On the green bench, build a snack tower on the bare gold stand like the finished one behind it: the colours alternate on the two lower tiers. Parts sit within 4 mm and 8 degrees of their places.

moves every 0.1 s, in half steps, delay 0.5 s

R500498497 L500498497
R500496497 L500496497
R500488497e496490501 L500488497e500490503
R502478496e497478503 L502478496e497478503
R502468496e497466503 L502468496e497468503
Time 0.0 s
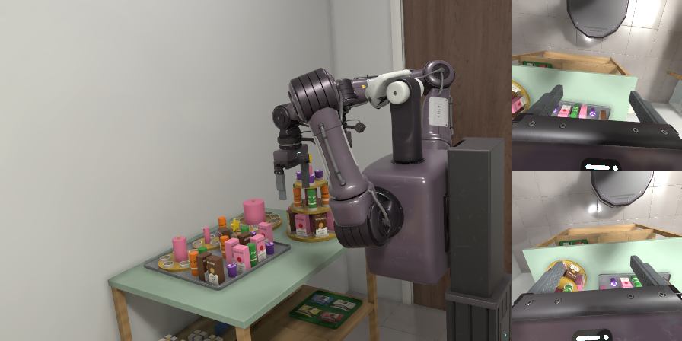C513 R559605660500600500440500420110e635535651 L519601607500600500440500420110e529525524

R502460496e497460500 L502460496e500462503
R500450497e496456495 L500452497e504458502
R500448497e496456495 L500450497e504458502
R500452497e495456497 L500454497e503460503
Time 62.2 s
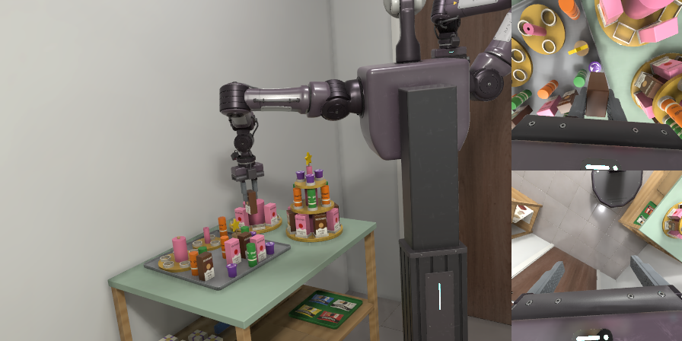C513 R672551729500600500400500499110e712482663 L485635719500600500592500540029e483538651

L525494563500510500500e516500573
L529494570500512500500e522502577
L534492582501512502500e529498586
L539492591501514502500e540498595
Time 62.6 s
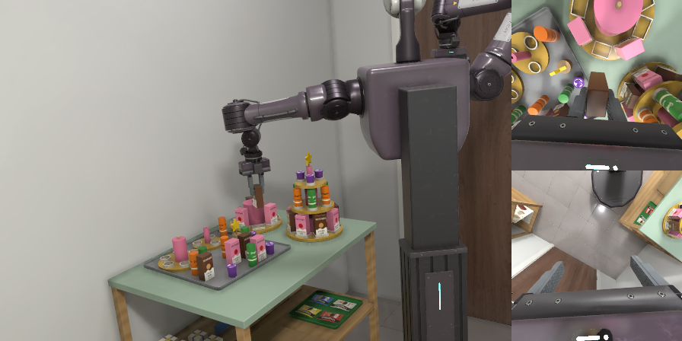C513 R672551729500600500400500499110e712482662 L491635735500600500595500532029e484552665

L538498589501514502500e547496591
L534512576501514502500e550492581
L523534554503510500500e542494567
L511560528e532508543
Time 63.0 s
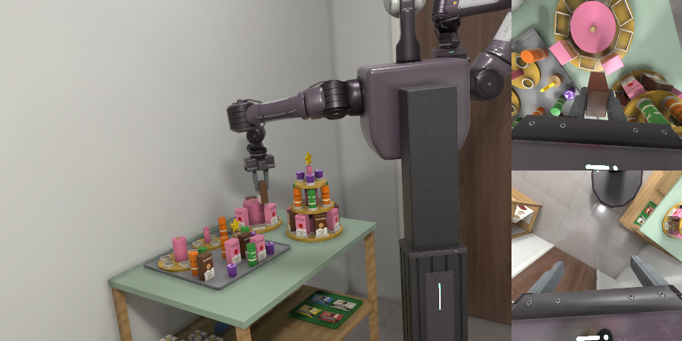C513 R673550729500600500400500499110e712482663 L496635747501600499597500525029e487552676

L505576509
L502578499
L502564496500500500500
L502542496
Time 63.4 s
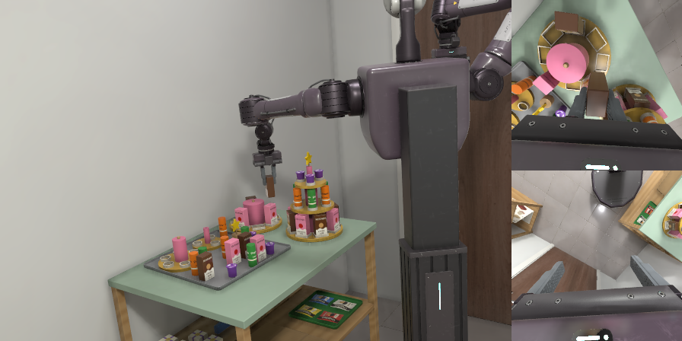C513 R673551729500600500400500499110e712482662 L504636766500600499599500515029e497551695

L503520497
hold
hold
hold
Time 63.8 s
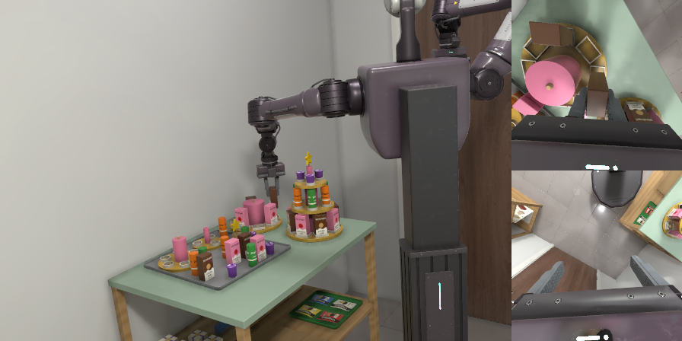C513 R673550729500600500400500499110e712482662 L505653770500600500599500513029e503556702

hold
L503500497
L505504496
L505506496
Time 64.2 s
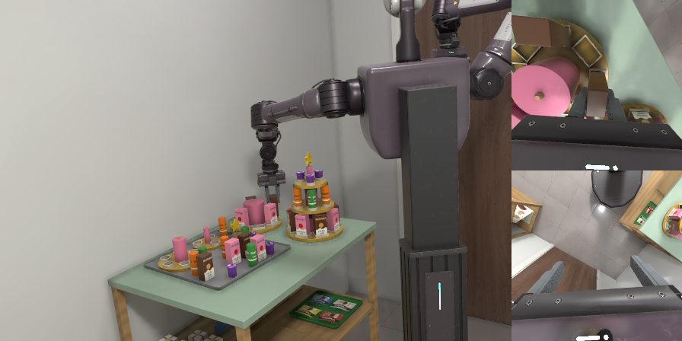C513 R673551729500600500400500499110e712482662 L505658770500600500599500513029e504558703

L503506497
L500506497
L502508496
L503508497
L502506499
